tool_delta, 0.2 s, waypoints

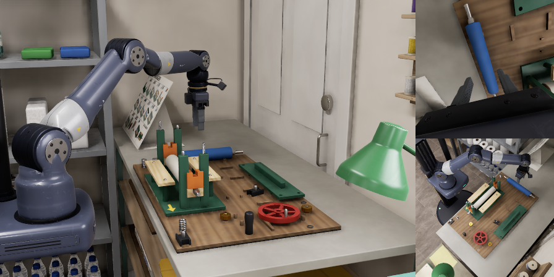R -36 388 1728, 0 100 0, 28 0 -96, 56. Base. Camera 1415, 0 25 97, 100 1 0

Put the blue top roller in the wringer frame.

R500500529 B500500500
